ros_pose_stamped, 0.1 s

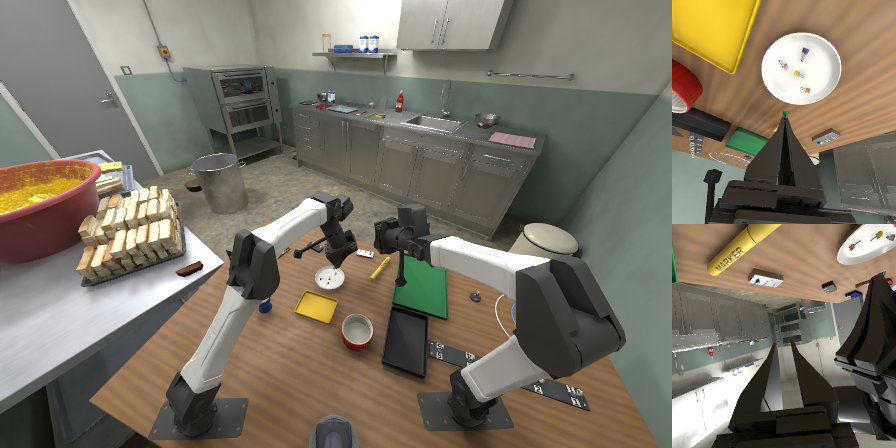R 463 -156 992, 79 38 -49, -43 90 0, 19. L 434 -17 929, -5 -37 -93, 100 3 -7, 2. Camera -74 -2 1508, 79 -2 -62, -2 -100 0
right_pose: {position: {x: 0.4631, y: -0.1559, z: 0.9925}, orientation: {x: -0.190, y: 0.843, z: 0.112, w: 0.491}}
right_gripper: {position: 0.0187}
left_pose: {position: {x: 0.4341, y: -0.0165, z: 0.9289}, orientation: {x: 0.678, y: 0.709, z: -0.157, w: 0.112}}
left_gripper: {position: 0.0016}

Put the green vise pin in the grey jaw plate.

right_pose: {position: {x: 0.4590, y: -0.1382, z: 0.9927}, orientation: {x: -0.209, y: 0.838, z: 0.120, w: 0.489}}
left_pose: {position: {x: 0.4455, y: -0.0172, z: 0.9482}, orientation: {x: 0.525, y: 0.815, z: -0.212, w: 0.123}}
left_gripper: {position: 0.0000}
